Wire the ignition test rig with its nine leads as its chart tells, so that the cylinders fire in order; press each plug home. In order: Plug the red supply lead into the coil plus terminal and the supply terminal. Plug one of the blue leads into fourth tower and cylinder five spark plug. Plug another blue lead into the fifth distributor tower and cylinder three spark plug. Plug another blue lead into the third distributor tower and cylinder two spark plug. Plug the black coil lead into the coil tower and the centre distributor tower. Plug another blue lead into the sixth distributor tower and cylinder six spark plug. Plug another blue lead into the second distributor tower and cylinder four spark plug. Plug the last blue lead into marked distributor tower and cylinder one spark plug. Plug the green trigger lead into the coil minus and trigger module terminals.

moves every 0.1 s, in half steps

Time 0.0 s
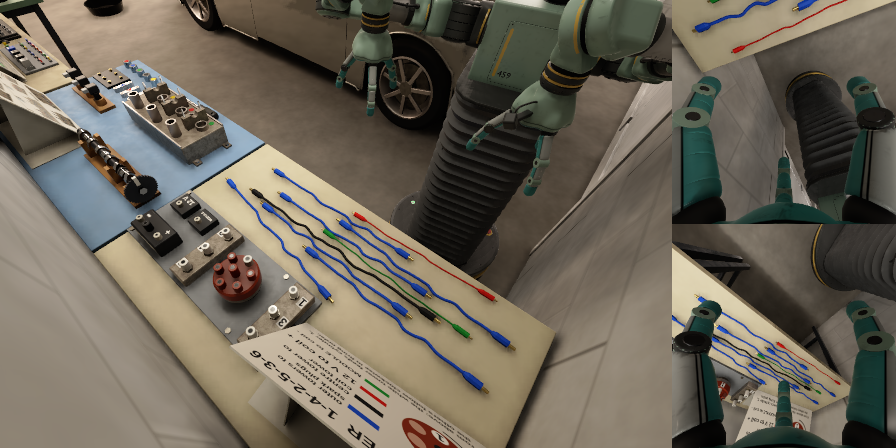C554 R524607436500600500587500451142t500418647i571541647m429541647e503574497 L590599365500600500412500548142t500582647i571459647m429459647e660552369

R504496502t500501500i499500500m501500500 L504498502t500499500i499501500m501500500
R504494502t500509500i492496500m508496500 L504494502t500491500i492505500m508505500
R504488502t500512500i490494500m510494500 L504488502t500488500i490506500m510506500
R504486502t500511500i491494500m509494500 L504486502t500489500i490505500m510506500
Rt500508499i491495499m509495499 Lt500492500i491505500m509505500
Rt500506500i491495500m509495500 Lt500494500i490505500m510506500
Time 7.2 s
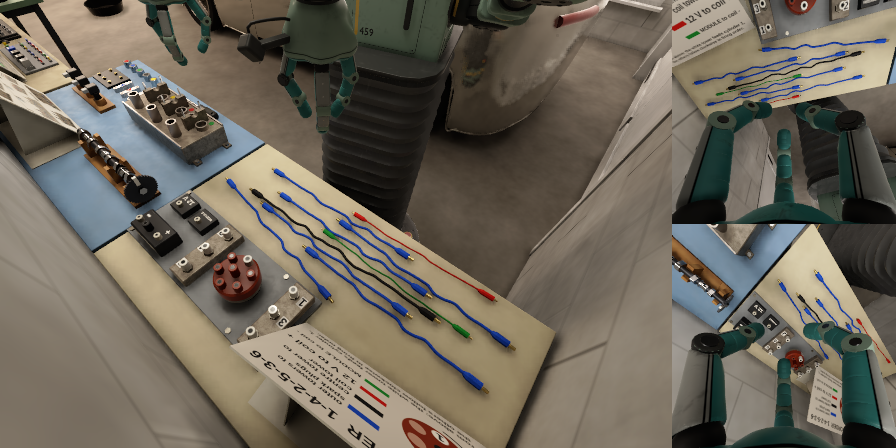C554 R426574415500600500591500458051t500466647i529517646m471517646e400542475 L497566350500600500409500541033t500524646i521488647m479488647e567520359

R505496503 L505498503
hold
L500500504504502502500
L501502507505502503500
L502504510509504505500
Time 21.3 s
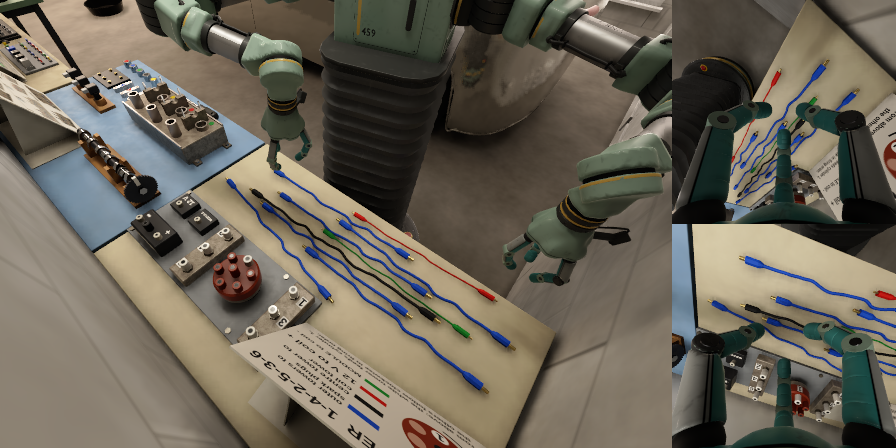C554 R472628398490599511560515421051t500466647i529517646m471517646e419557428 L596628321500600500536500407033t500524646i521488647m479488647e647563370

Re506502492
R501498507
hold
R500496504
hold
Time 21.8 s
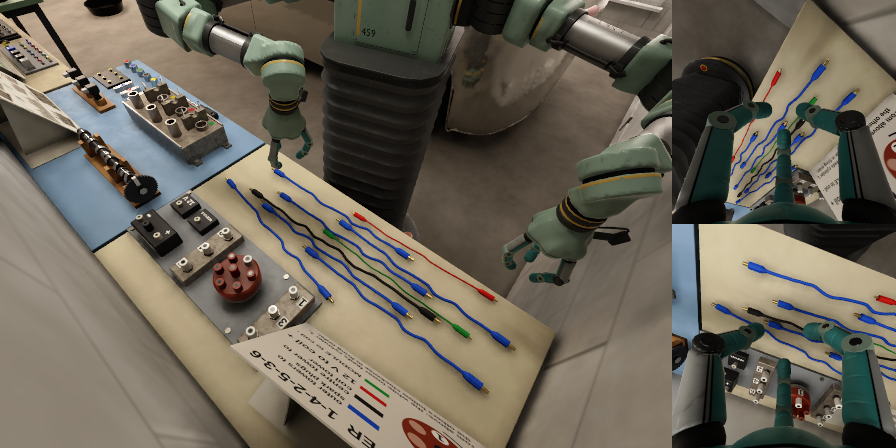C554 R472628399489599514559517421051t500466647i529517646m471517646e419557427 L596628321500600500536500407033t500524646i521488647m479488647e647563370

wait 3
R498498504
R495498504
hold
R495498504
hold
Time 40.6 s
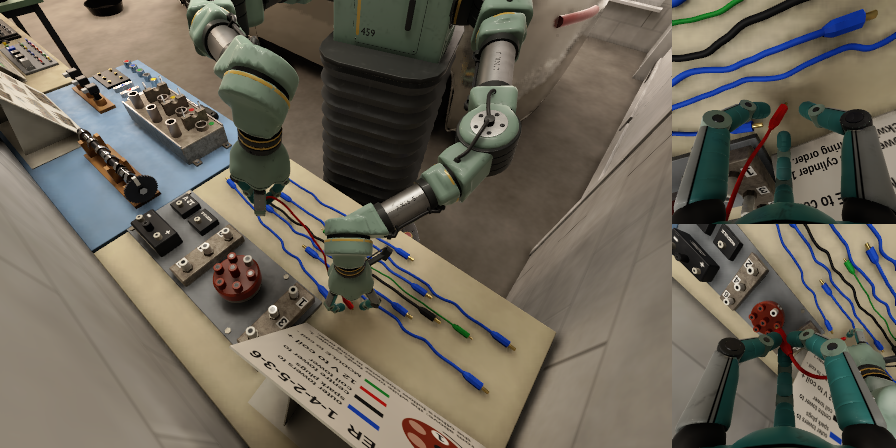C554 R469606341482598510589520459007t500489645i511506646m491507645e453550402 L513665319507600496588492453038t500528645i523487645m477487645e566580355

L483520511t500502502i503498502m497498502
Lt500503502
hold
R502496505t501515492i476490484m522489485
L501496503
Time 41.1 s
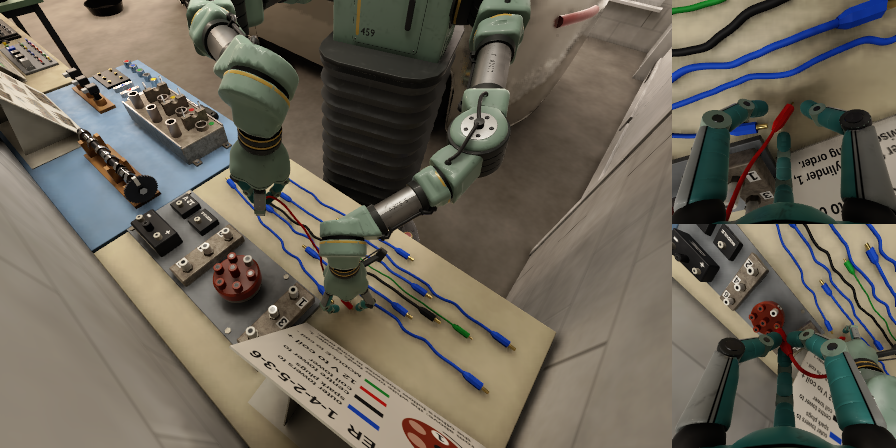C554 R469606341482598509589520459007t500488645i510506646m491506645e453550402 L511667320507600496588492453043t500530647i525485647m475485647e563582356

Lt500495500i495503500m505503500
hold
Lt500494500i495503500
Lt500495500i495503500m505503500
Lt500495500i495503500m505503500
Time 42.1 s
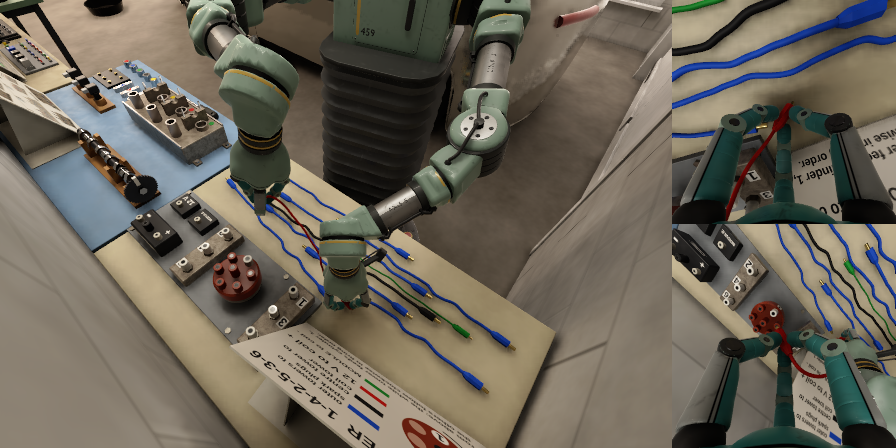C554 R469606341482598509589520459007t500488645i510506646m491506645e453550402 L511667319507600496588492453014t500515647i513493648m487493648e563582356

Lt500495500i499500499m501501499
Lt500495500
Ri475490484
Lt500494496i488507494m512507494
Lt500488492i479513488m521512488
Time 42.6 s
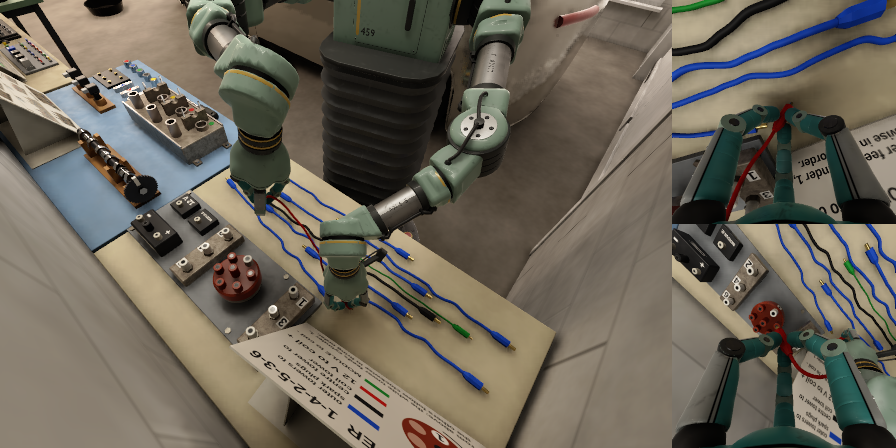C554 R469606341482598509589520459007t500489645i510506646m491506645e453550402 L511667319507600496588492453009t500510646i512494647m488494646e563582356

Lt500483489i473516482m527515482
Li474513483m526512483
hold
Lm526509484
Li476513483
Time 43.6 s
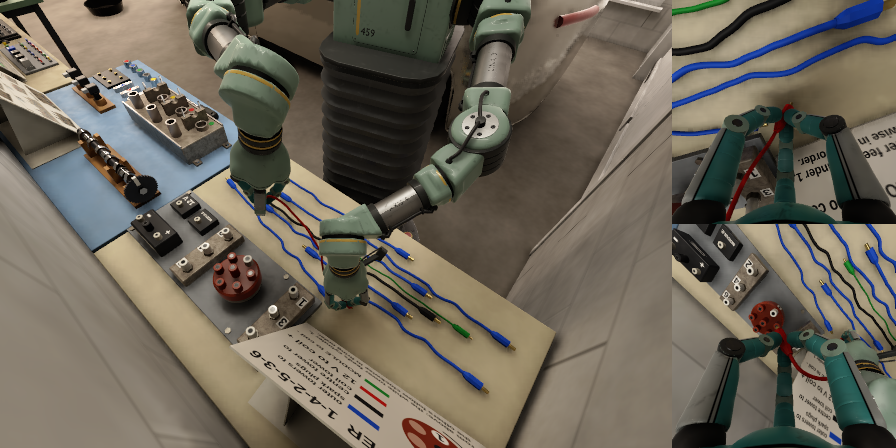C554 R469606341482598510589520459007t500489645i510506646m491506645e453550402 L511664319507600496588492453006t500509645i510495646m488496646e564581356

L501408503
L502400505m528507483
R500498504 L503398504
L500402504
L501430503
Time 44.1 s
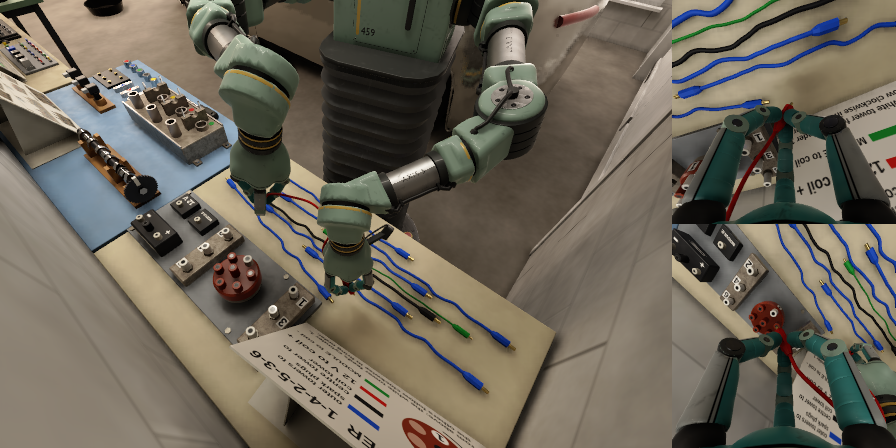C554 R469606341482598509589520459007t500488645i510506646m491506645e453550402 L511645319507600496588492453006t500509645i511495646m488496646e568568352

L501462503
hold
Li475513482m528506483
hold
L500496504
B501498495
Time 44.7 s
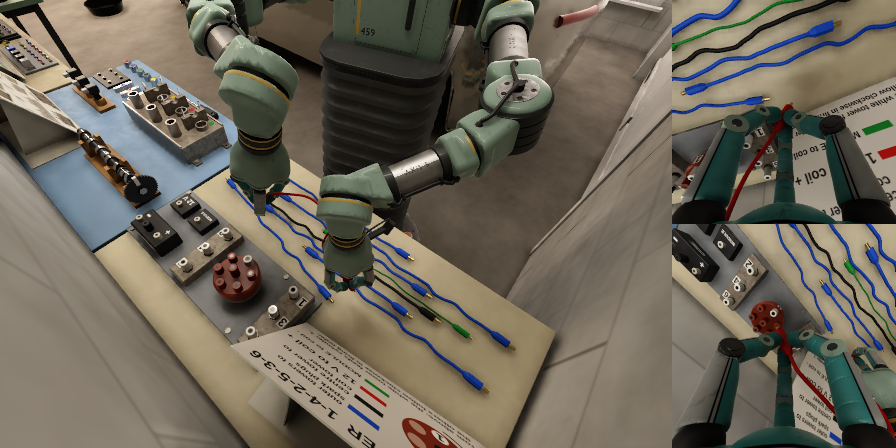C554 R469606341482598510589520459007t500488645i510506646m491506645e453550402 L511642319507600496588492453006t500508645i511495646m489495646e569565351

B504493483
B508486466
Rt501514492i474490483 B511479450
B513474439
B514472435
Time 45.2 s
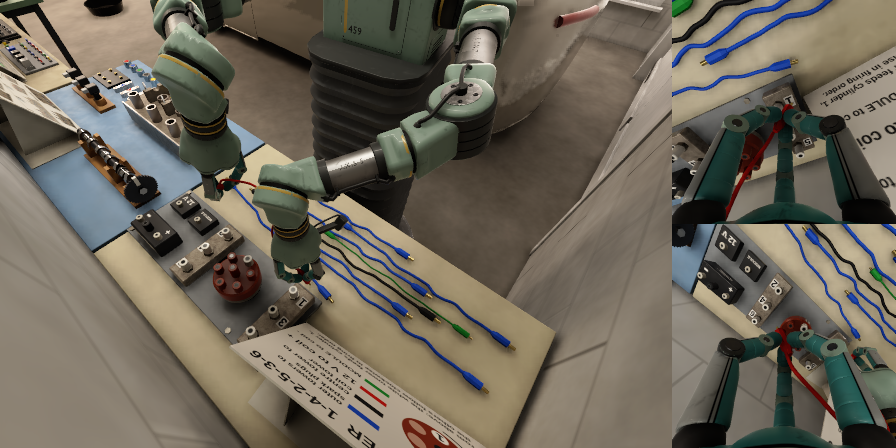C554 R443606352483598512583520448007t500488645i510507646m490506645e435550415 L482642325506600496581492442006t500508645i511495646m489495646e542565349

Li474513482m529505483 B514473437
B512478447
B508484462
B504492480
Lt500487492i473514480
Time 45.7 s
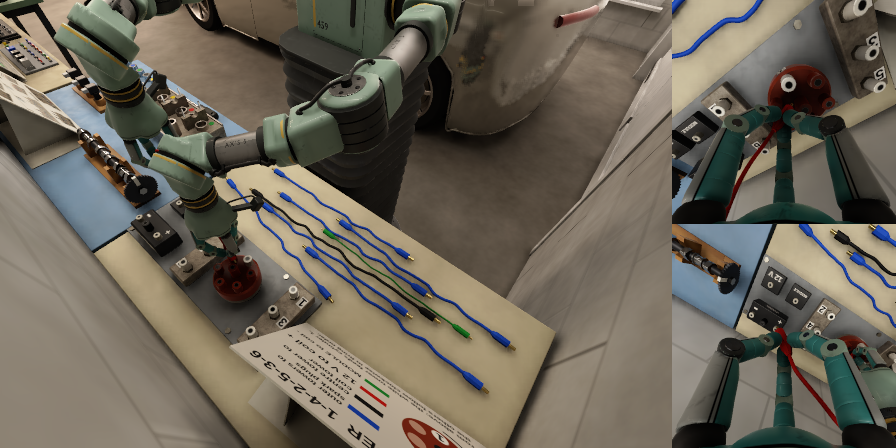C554 R412606371486598514573519435007t500488645i510507646m490506646e415550433 L446642338506600494570491429005t500507645i511495647m489494646e512565350

hold
hold
Li471512479
hold
hold
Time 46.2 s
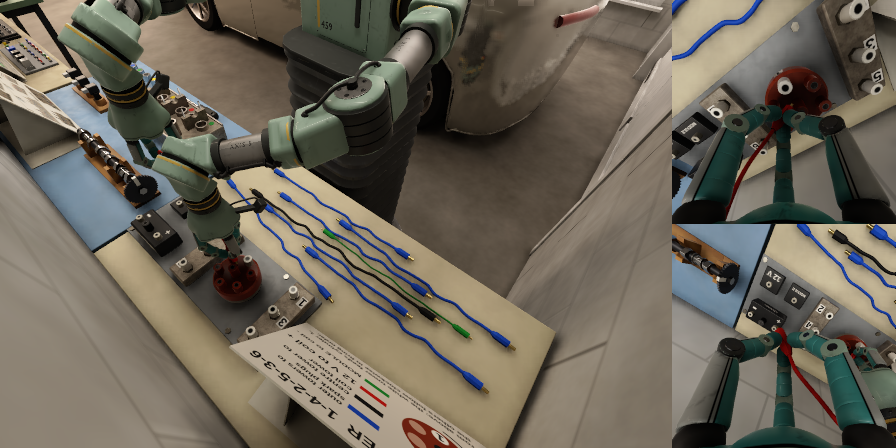C554 R414606370486598514573520435007t500488645i510507646m490506646e416550433 L447642337506600494570492429005t500507645i512495647m490493646e512565350

Li472511480
hold
hold
Lt500488493i471511480
Lm527508483
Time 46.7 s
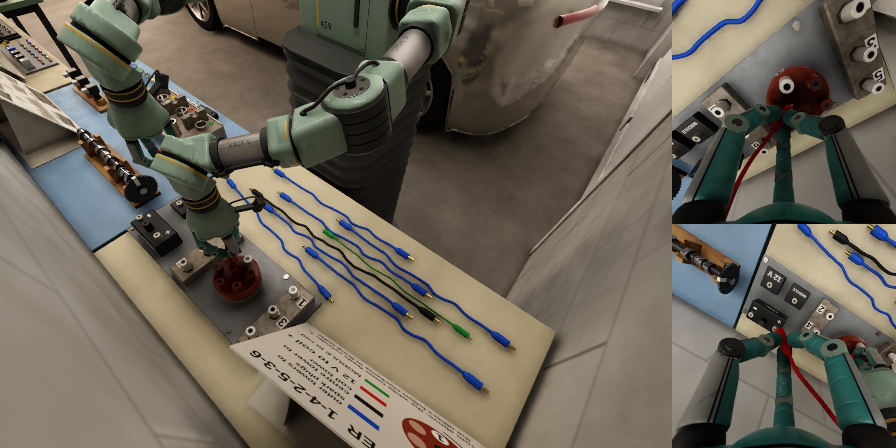C554 R414606370486598514573520435007t500488645i510507646m490506646e416550433 L447642337506600494570492429005t500507645i512495647m490493646e512565350

Rt501514492i475489483m524491485
R501500507498504499500 L501496507499498502500
R505508516491516500500 L505496516502488505500t500489493
R511516526485528499500 L510496523502478510500
R515522532480536499500 L512498529502472514500i470510479
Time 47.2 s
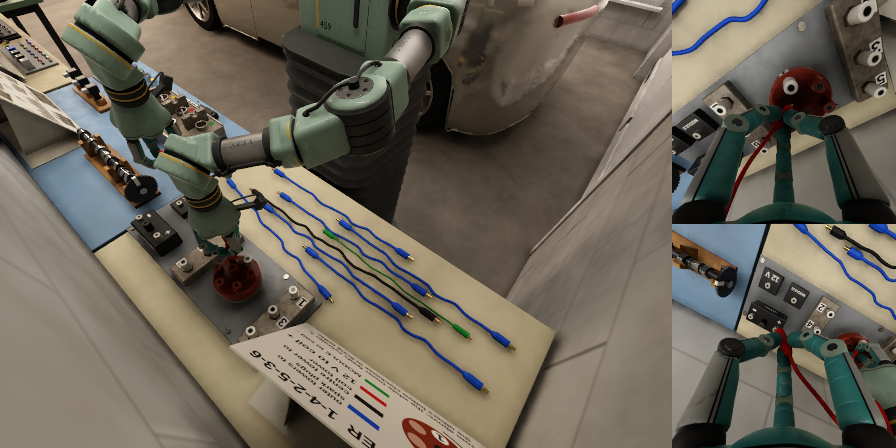C554 R414607372487598512568518429007t500488645i510507646m490506646e413550435 L447642339504600495574494433006t500507645i512495647m490494646e514565349

R515524535480538496500 L513498532502470514500t500489494
R514526534480540496500 L512498533503468515500i471510480
R513526532480540496500 L510496532503468515500
R513526532480540499500 L510498532503468515500i470510480
R515524532480540499500 L510498532503470515500
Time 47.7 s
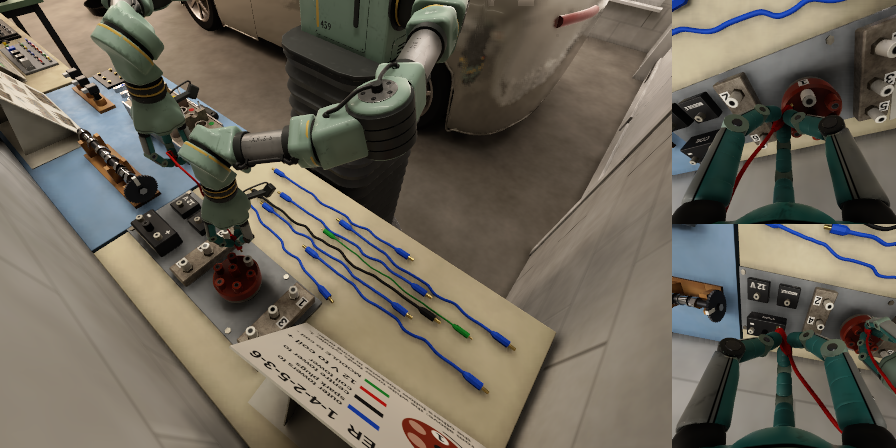C554 R417613378490600500545504411007t500488645i510507646m490506646e403553446 L449642345493600496587504452006t500507645i512495647m490494646e521564345

R515524532480540496500 L512498533503470515500
R515524532480538496500 L512498533503468515500t500490494
R515526532480538496500 L512498533503468515500i470509479
R515526532480538499500 L512498533503468515500
R515526532479540498500 L512498533503470515500
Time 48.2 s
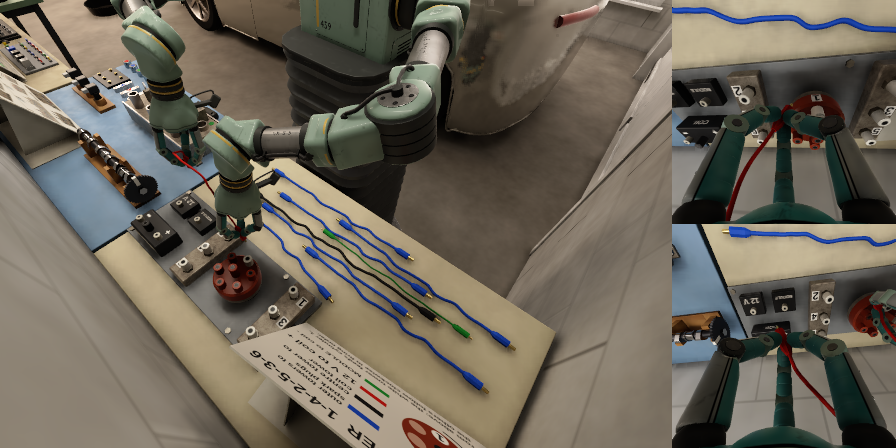C554 R420619384490599488518490402007t500488645i510507646m490506646e397556455 L451642351483598496595515473006t500507645i511494647m489494646e527564343

R515526532479540498500 L510498532503470515500
R516526533480540496500 L510498532503470515500
R516526533481540497500 L510498532503468515500
R516524531480540499500 L512498533503468515500
R516526531480540499500 L512498533503468515500t500491495i470509479
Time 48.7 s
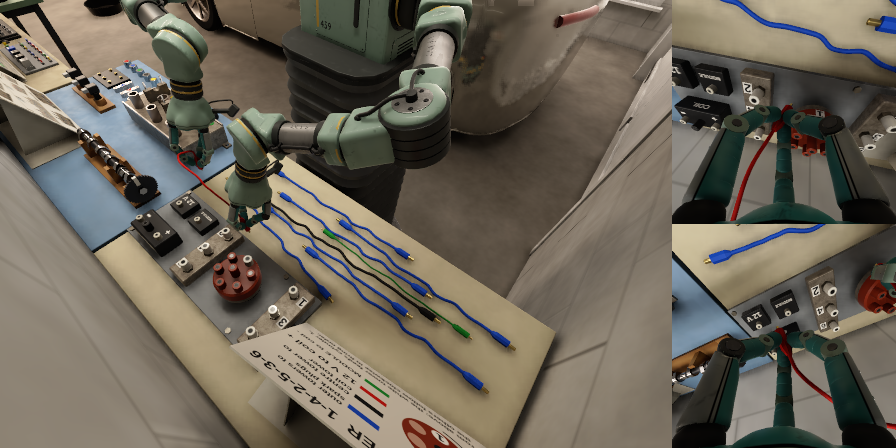C554 R422625390486596477489475404007t500488645i510507646m490506646e393560462 L452642358474596493596526496006t500507645i511494647m489494646e532564341

R516526531479538498500 L512500533503470515500
R516526531479538498500 L510500532502470517500
R511524526480538499500 L510500532503470515500
R503524515483536498500 L510498532502468514500i470510479m528506483
R490520497485530499500t501513493i476488483m524491484 L510498532502468514500
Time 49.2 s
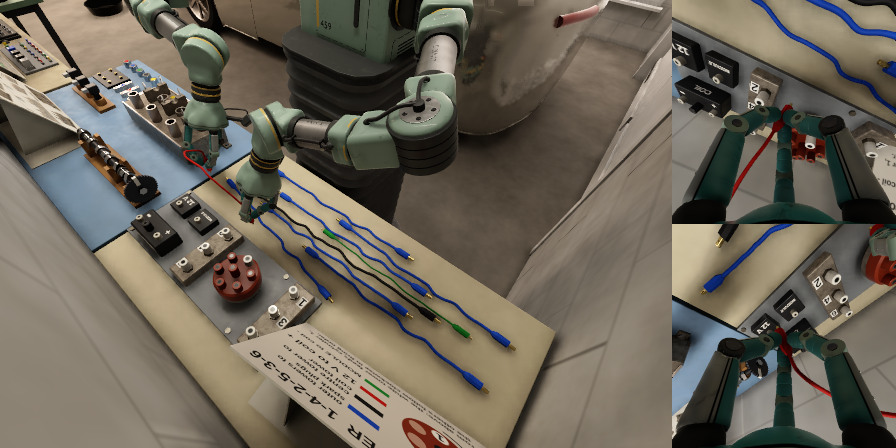C554 R424631395479592468463462415007t500488645i510507646m490506646e392565466 L454643364465593488592536517006t500507645i511494647m489494646e535567341

R475518478488522498500 L510498532503468515500
R455516456491516500500 L510500532502468517500
R440512437 L509498530502472514500
R430510423 L507498522502482510500t500492495
R427512415
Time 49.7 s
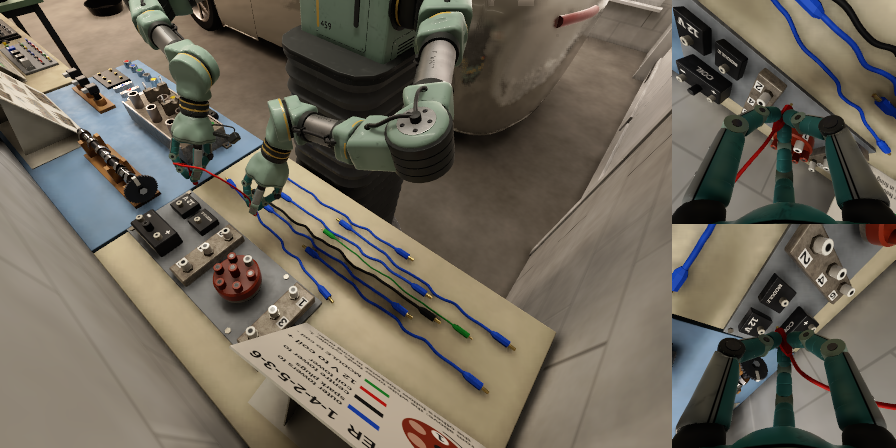C554 R415634385476591465454458422007t500488645i510506646m490506646e393569465 L456643370459589481582545536006t500507645i511494647m489494646e535572342

R428514413 Li469510478
R432520415 Lt500492496
R440524421
R447528429497500501500
R456530441 Lm529505483
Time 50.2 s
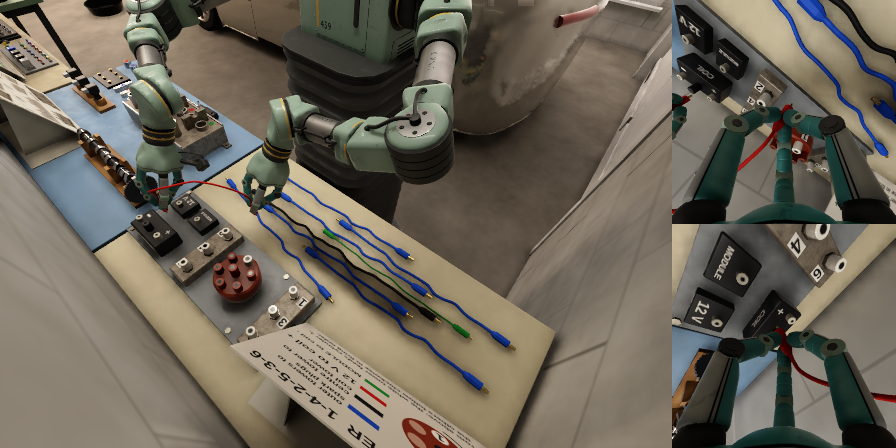C554 R401639367476591465453458422007t500488645i510506646m490506646e399574455 L456643370459589481581545537006t500508645i511494647m489494646e535572342

R467530451
R475526462
R484522474
R491514486
hold
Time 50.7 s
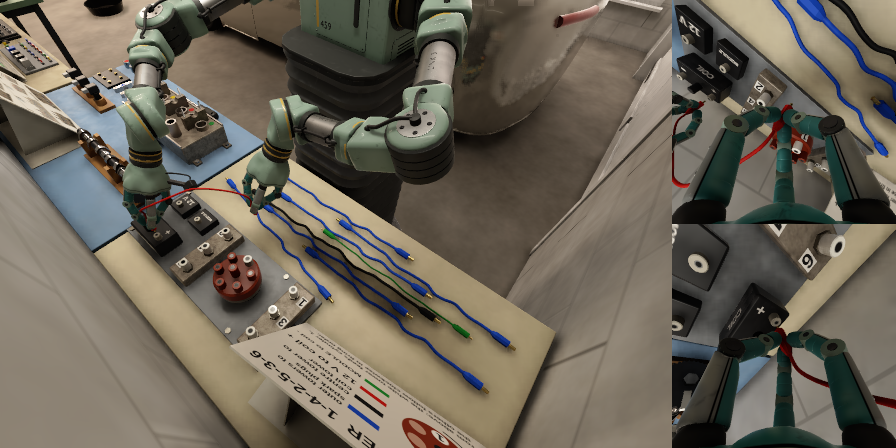C554 R395645359476591465454458422007t500488645i510506646m490506646e404578449 L456643370459589481581545537006t500508645i511494647m489494646e535572342

hold
R501496503 Lt500493496
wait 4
R502496501 L502498501
hold
hold
hold
R502500501504502497500
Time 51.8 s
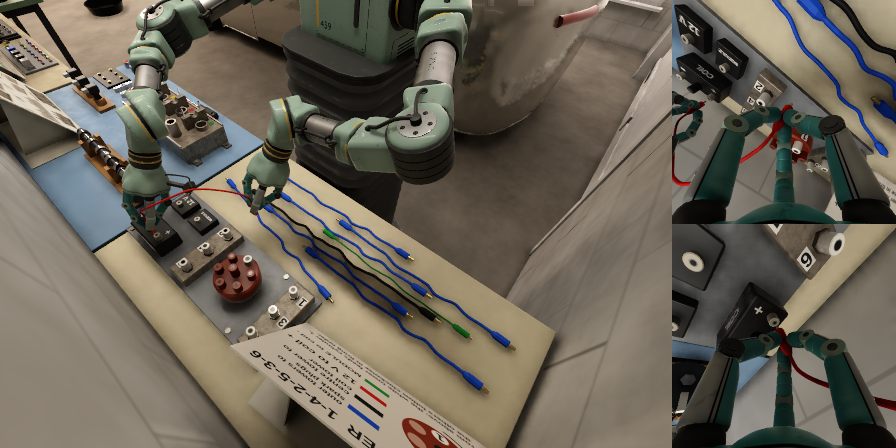C554 R395645358476590465454457422007t500488645i510506646m490506646e404578449 L456643370459589481581545537006t500508645i511494647m489494646e535572342

R502504501505504494500
R502506501
R502508501
R501508503
R503510504
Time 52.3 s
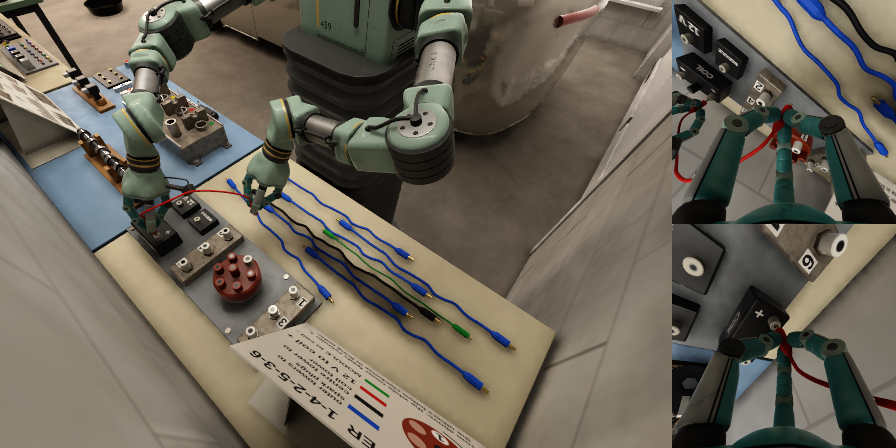C554 R395647358478592467451461422007t500488645i510506646m490506646e406579447 L456643370459589481581545537006t500508645i511494647m489494646e535572342

R502508505
R503508504
R501506503
hold
R501504503
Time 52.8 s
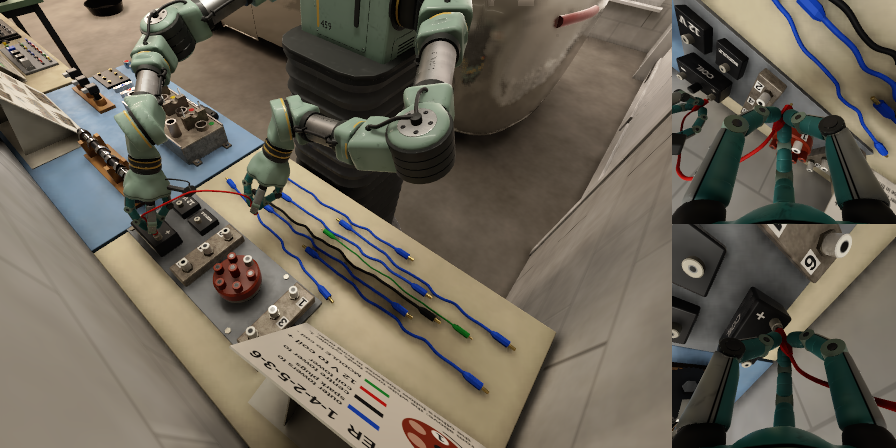C554 R395648358478592467451460422007t500488645i510506646m491506645e406580447 L456643370459589481581545537006t500508645i511494647m489494646e535572342

hold
hold
R503508504
R503514504
R503520504
R503522504
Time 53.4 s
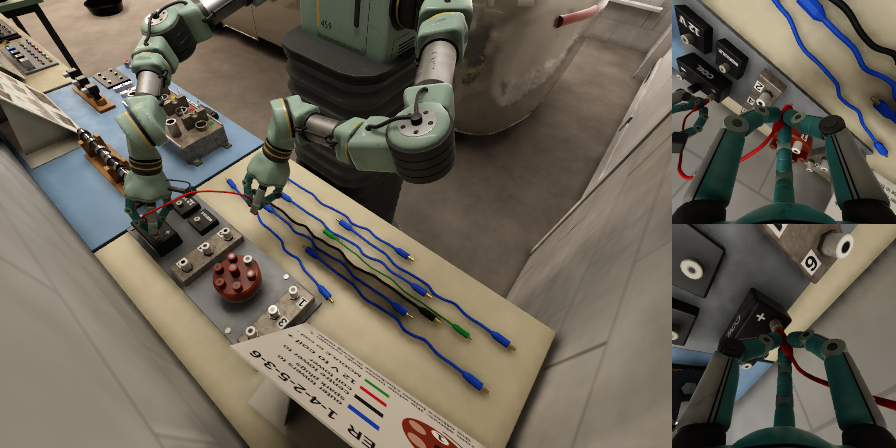C554 R395649358478592467451460422007t500489645i510507646m491507645e406580447 L456643370459589481581545537006t500508645i511494647m489494646e535572342

R502526505
R502528505
R500524504t501512493i475489483 Li469510477
Rt501512494 Lt500493497
Rt500514492i478486485m521485485
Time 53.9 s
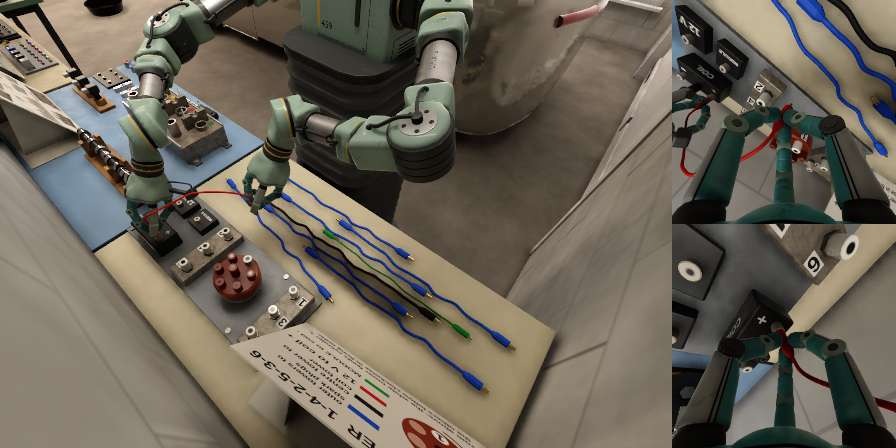C554 R395651358478591466451459423007t500490644i510508645m491508645e407581447 L456643370459589481581545537006t500508645i511494647m489494646e535572342

hold
R503520504
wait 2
R503512504
R503504504
R503498504
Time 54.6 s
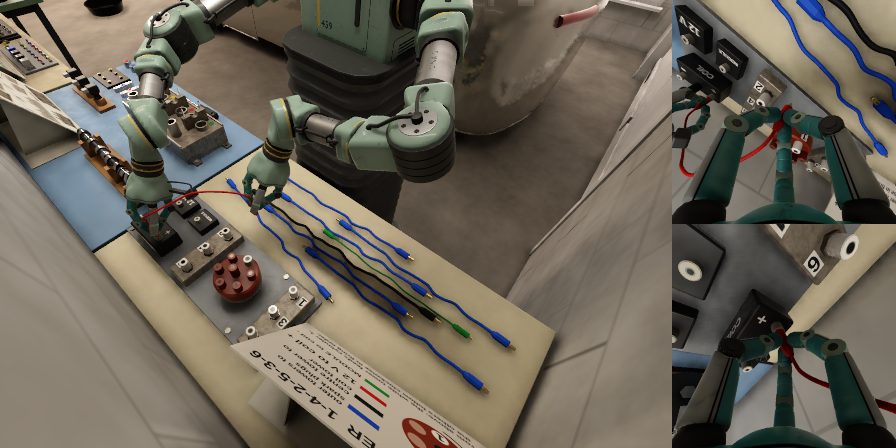C554 R395651358478592466451460422007t500489644i510507645m490507645e407581447 L456643370459589481581545537006t500508646i511494647m489494646e535572342

R503492504
R503490504
R503492504
R503498504
R503502504500500500500t500512493i483491489m517491489
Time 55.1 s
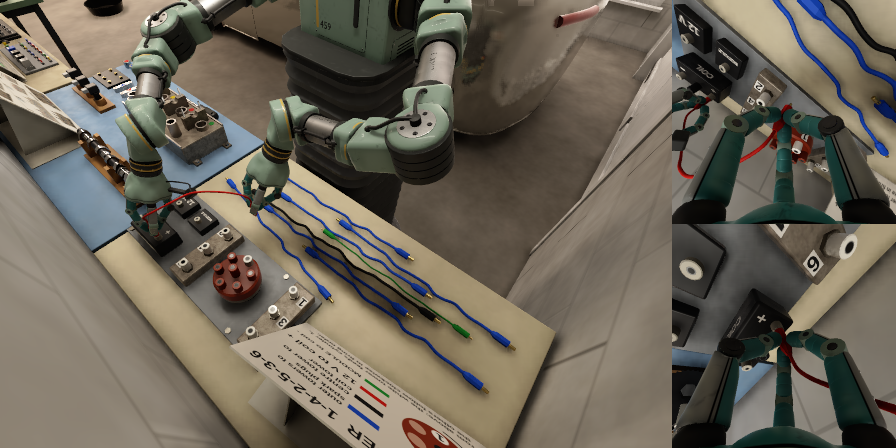C554 R395650358478592467451461422007t500488645i510506646m490506645e406581447 L456643370459589481581545537006t500508646i511494647m489494646e535572342

R503504504t500504498i494497497m506497497
Rt500499500i501500500m499500500
Rt500498500i502501500m498501500
Rt500497500i503501500m498501500
Rt500496500i503502500m497501500
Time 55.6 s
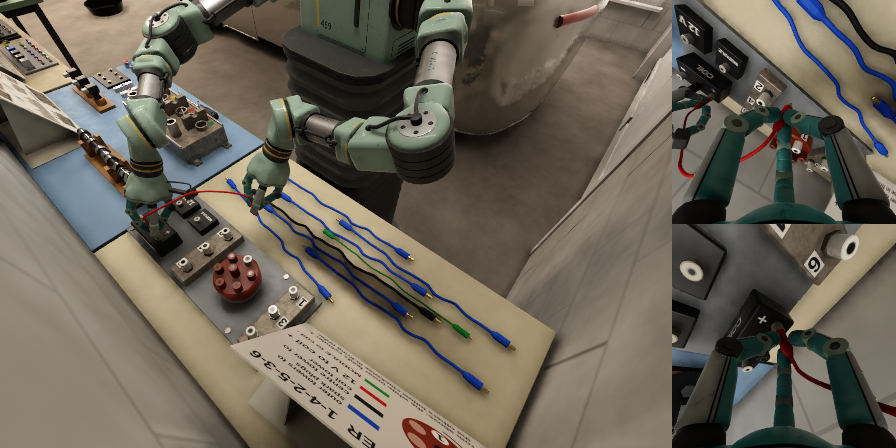C554 R395651358478592467451461422013t500486645i513507646m488508646e407581447 L456643370459589481581545537006t500508646i511494647m489494646e535572342

Rt500494501i504502500m495503500
hold
Ri503502501
Rm498501501
R503494504
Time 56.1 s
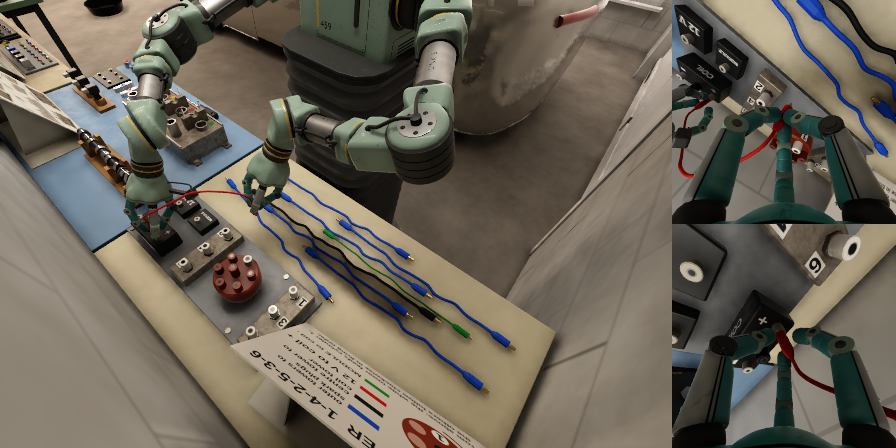C554 R395651358478592467451461422024t500480646i517510647m483510646e407581447 L456643370459589481581545537006t500508646i511494647m489494646e535572342

R504480509t500499500
R509462514
R517448524
R523442537
R537442553
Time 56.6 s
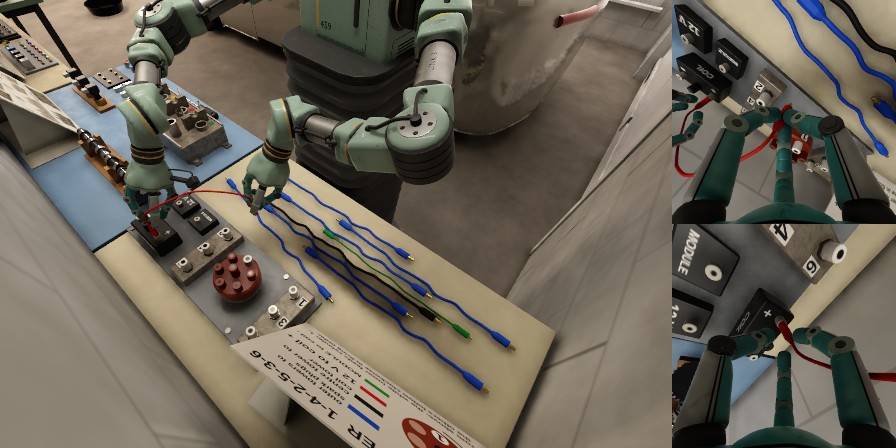C554 R398643362478592467451460422025t500479646i518510647m482511647e403578450 L456643370459589481581545537006t500508646i511494647m489494646e535572342

R547446570
R562454584
R572466594
R578476602e470474550
R578484606501498498500
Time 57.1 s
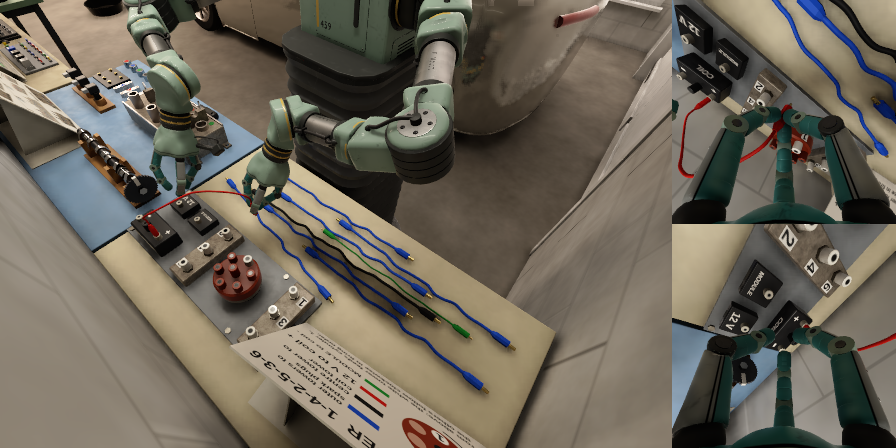C554 R411635380478592467451460422025t500479646i518510647m482511647e395572462 L456643370459589481581545537006t500508646i511494647m489494646e535572342

R563488608500496500500
R543492608500492500500 L496498507500498500500
R508494610500486500500 L469496533497492501500
R476494611498480499500 L437492564496488503500e399502533
R445494613498474499500 L412490587496484503500e365500551
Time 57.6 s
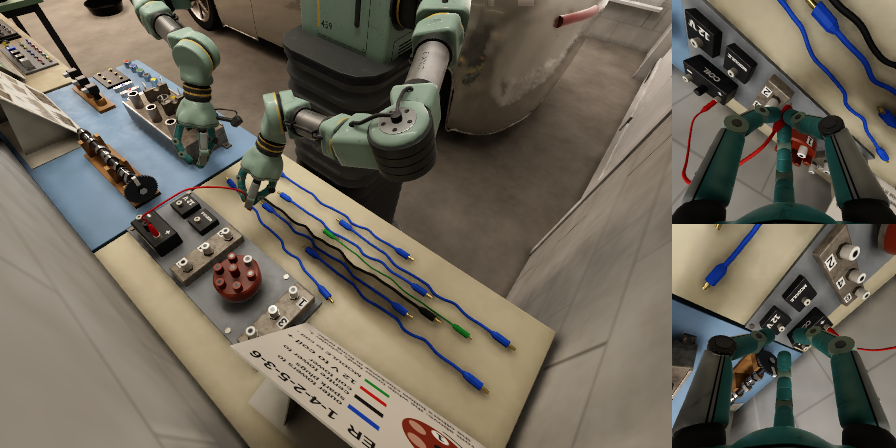C554 R415634402481591464458459419025t500479646i518510647m482511647e388569478 L450643375459589479579546540006t500508646i511494647m489494646e528572344

R428496616496472500500 L401488595496482503500
R418494613496470500500 L399488598496482503500
R418494613496470500500 L402486597495482504500
R417492610497468501500 L404488592495482504500
R418492608496468503500 L406490584495482504500
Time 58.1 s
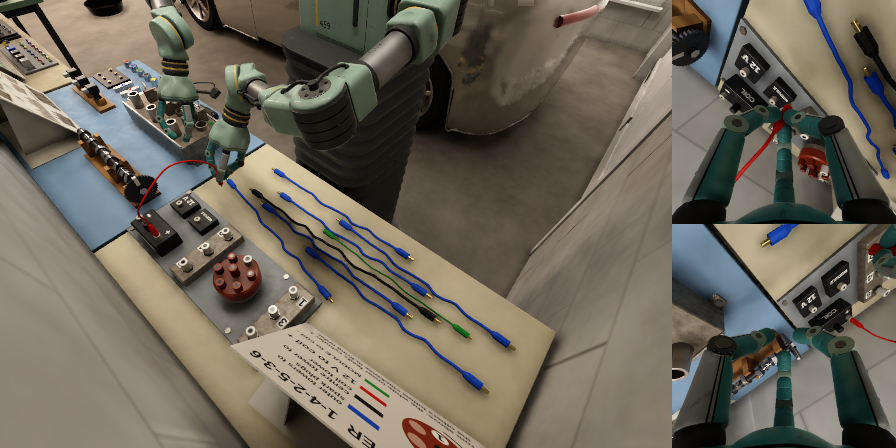C554 R398633426490590458477457413025t500479646i518510647m482511647e386568514 L428641395461587471572549549006t500508646i511494647m489494646e500572360

R418494608496468503500 L408496567496484503500
R423494604495470502500 L412502547496488503500
R445494575 L416512514499492502500
R472494540 L422520486499494502500
L429528463
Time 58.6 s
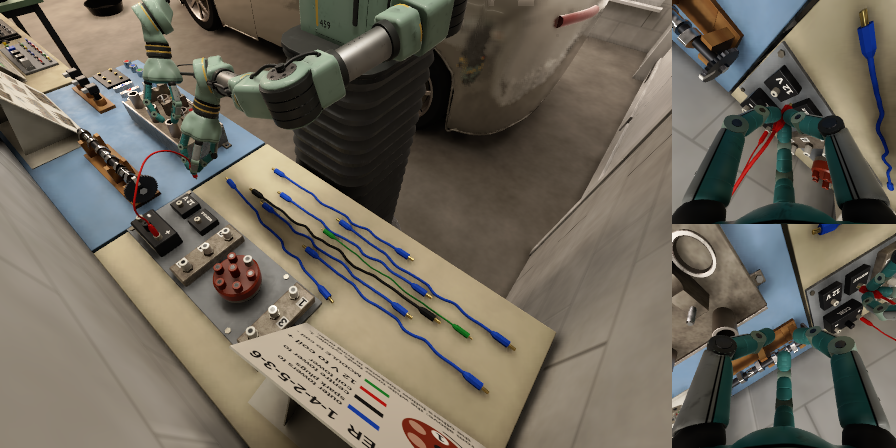C554 R386633443496589454491454412025t500479646i518510647m482511647e392564537 L409643401463586466568550554006t500508646i511494647m489494646e485575376

L438532450
L446532449
L455532456
L465526468
L476524476
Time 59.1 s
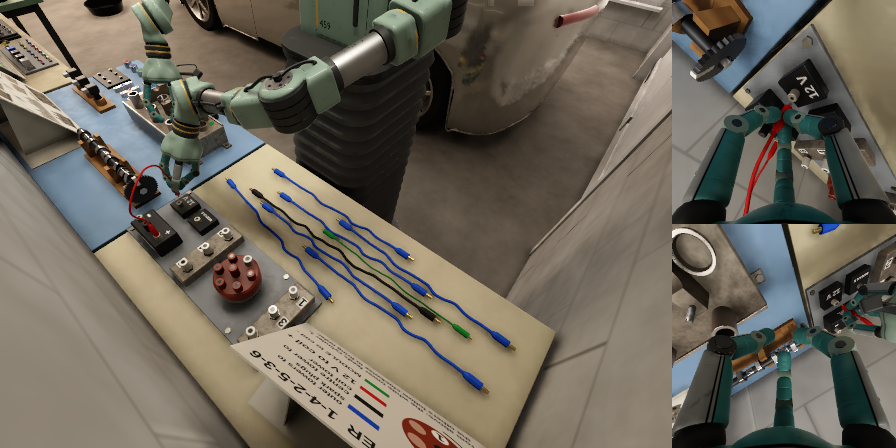C554 R386633442496589455491455411025t500479646i518510647m482511647e392564538 L398650392463586466567550554006t500508646i511494647m489494646e482581382

L487514486
hold
hold
L505496498499500502500
hold
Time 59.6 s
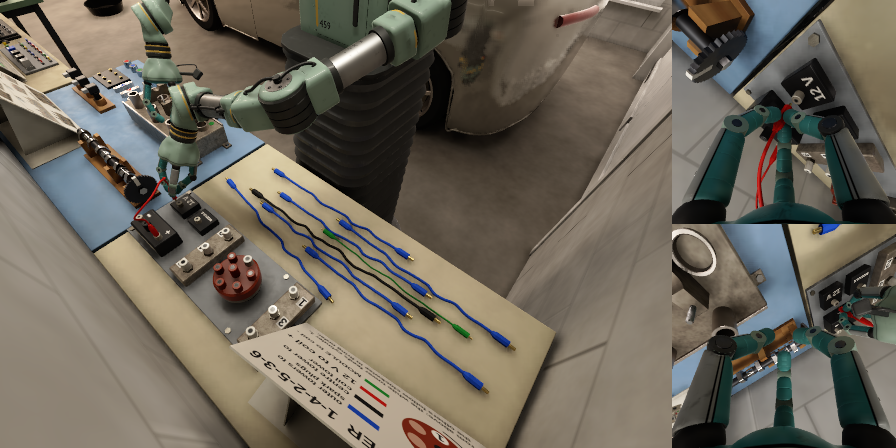C554 R386633442496589455491455411025t500479646i518510647m482511647e392564538 L397652390462586466567551554006t500508646i511494647m489494646e482582383

L504496500
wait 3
R505498498 L504496500
R505498498500498500500
hold
hold
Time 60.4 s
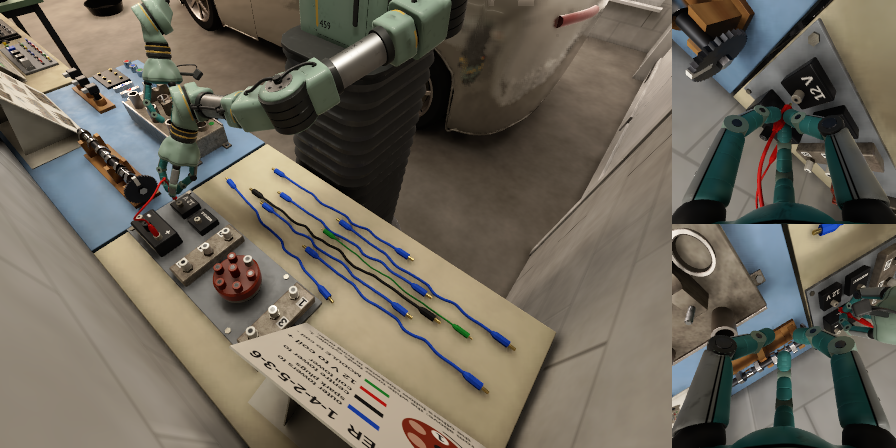C554 R386633442496589455492455411025t500479646i518510647m482511647e392564537 L397652390462586466567551554006t500508646i511494647m489494646e482582383

hold
L506498501504496500500
L511500501508492502500
L511504501508492502500
L509508500
L504510500
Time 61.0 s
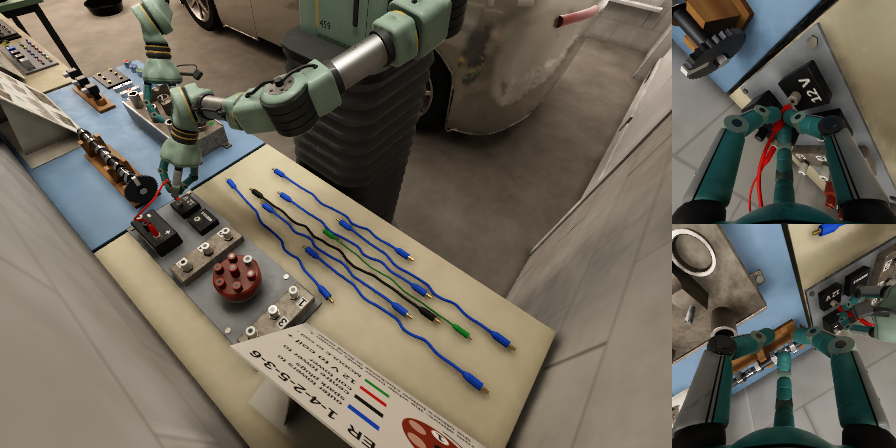C554 R386633442496589455492455411025t500479646i518510647m482511647e392564537 L398653390463587468565549558006t500508646i511494647m489494646e483583382

L503510499
L502508501
L504506502
L504506500t500494496
L504504500
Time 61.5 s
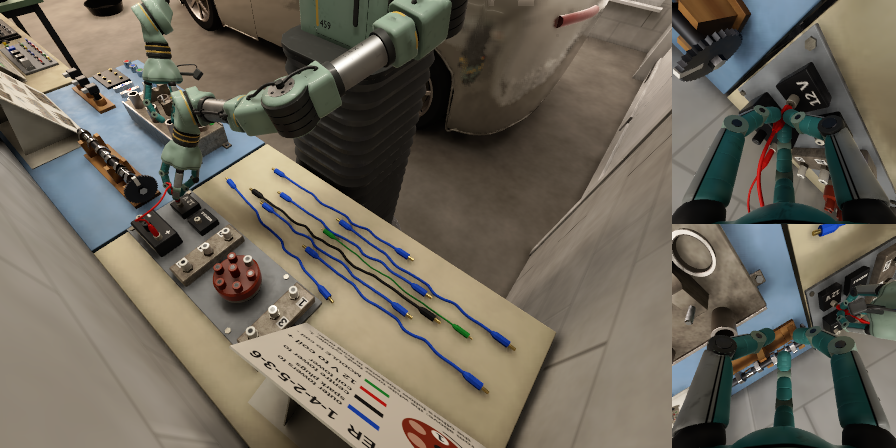C554 R386633442496589455492455411025t500479646i518510647m482511647e392564537 L398655390463587468564550558006t500508645i511494647m489494646e483584383

R503498499
Lt500494497i469510478
hold
Lm529506482
L504504502
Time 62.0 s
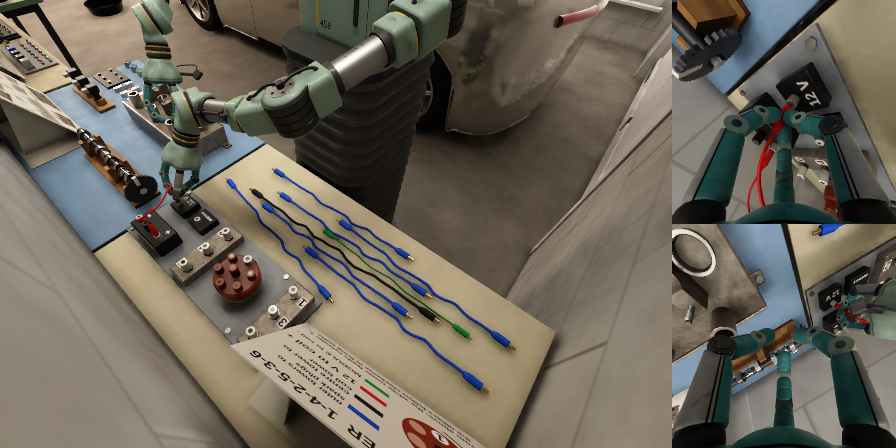C554 R386633442496589455492455411025t500479646i518510647m482511647e392564537 L398655390462587467564550558006t500508645i511494647m489494646e483584383

L504510502
L504516502
L506520501
L506522501
L506526501e496510512
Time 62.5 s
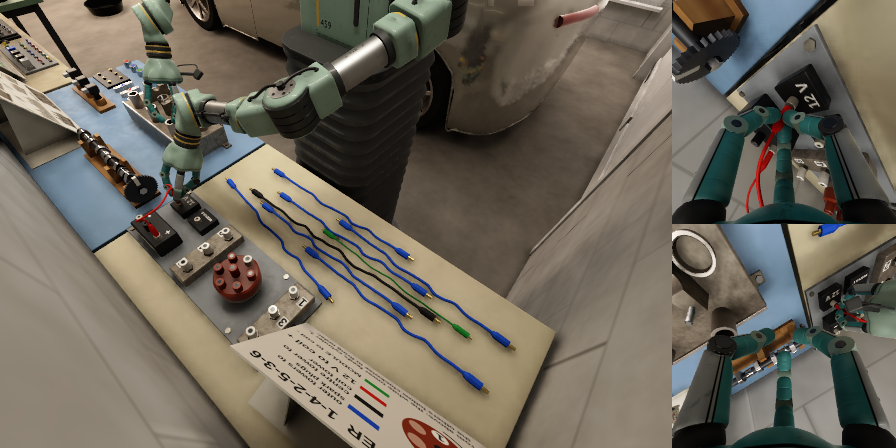C554 R386633442496589455492454411025t500479646i518510647m482511647e392564537 L398656390462586467564550558006t500507645i510493647m489494646e483585383

L504526500
hold
L506518501t500487491i476516482m525514483
hold
hold
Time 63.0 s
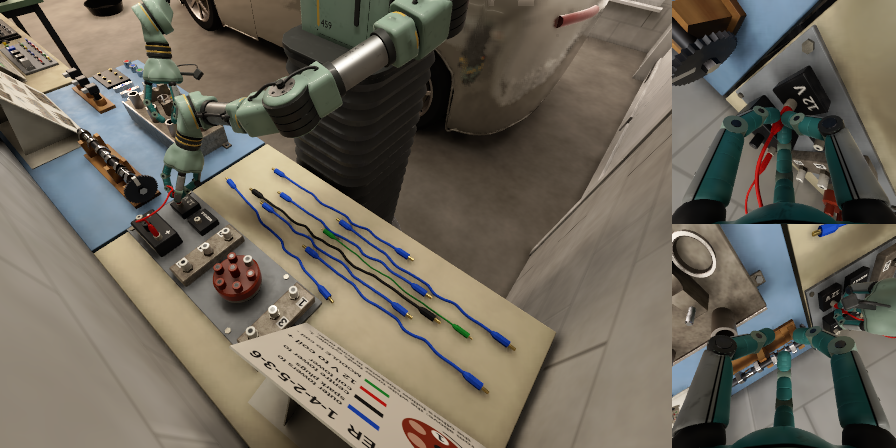C554 R386633442496589455492455411025t500479646i518510647m482511647e392564537 L398657390462586467564551558005t500505643i510492647m488494646e483585384

Lt500488493
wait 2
L506510501
L504502500
L504496500
L504492500
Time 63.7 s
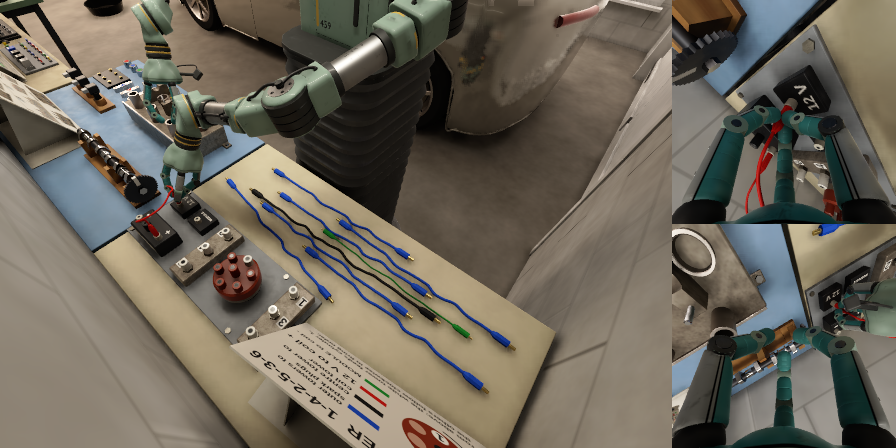C554 R386633442496589455492455411025t500479646i518510647m482511647e392564537 L398657390462587467564550558005t500506644i511493647m488495646e483585383

L506490501
L505492503
L505498503t500486491i475513483m525511484
L505504503t500489493i481510488m519509489
Lt500496498i493504497m507503497
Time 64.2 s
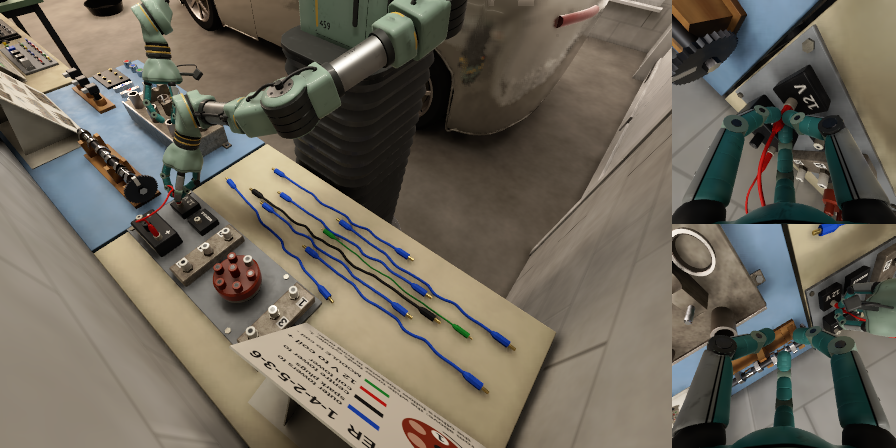C554 R386633442496589455492455411025t500479646i518510647m482511647e392564537 L398657390462587468564550558005t500507644i511493647m488495646e483585383

Lt500501500i501500500m499500500
Lt500503500i502500500m498499500
Lt500504500i502499499m498499499
Lt500505500i503499499m497499499
Lt500509501i506497499m494496500
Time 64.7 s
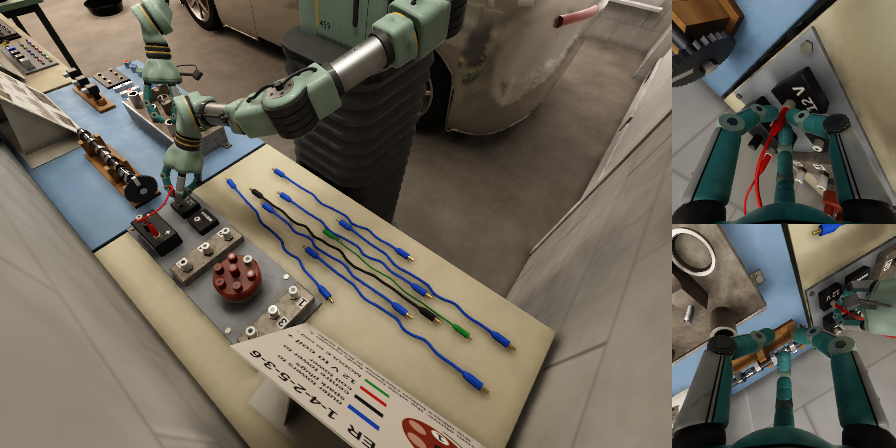C554 R386633442496589455492455411025t500479646i518510647m482511647e392564537 L398658390463587468565549558014t500512645i514492646m485493646e483585383

Lt500508502i504497500m495496501
Lt500507502m498497501
hold
L504494500
L507480504m501500500
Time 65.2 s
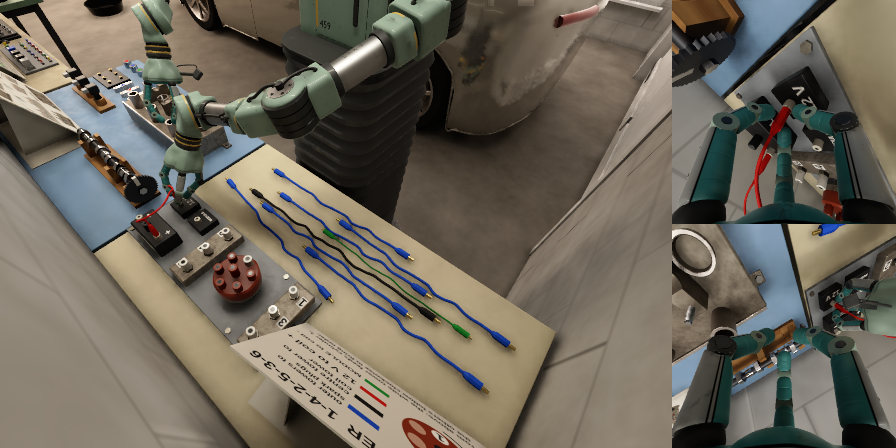C554 R386633442496589455492455411025t500479646i518510647m482511647e392564537 L398657390463587468565549558025t500520647i517489646m481490647e483585383

R504498500t500496501i503502500m497502500 L513464509
R512502495503490504500 L523450517
R522508489506480505500t500497500m497501500 L533444524
R527512483510474507500 L546444529501502498500
R529512479511472506500 L559448529500506496500t500504500i504498500m497498500
